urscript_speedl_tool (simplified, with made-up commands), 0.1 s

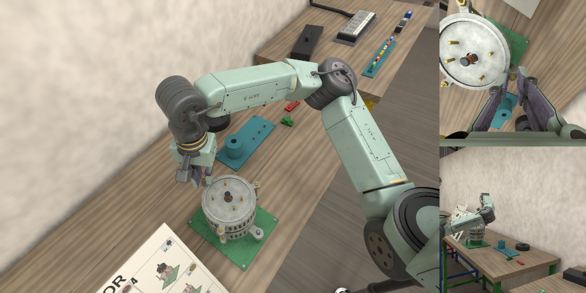R -93 514 300, -1 100 0, -97 -1 22, 16. Base. Camera 700, -8 79 60, 100 10 0

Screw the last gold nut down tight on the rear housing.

speedl(in_tool([-0.001, -0.001, 0.011, 0.03, -0.01, -2.04]), a=5)
rq_move(221)
set_base([0.000, 0.000, 0.00])
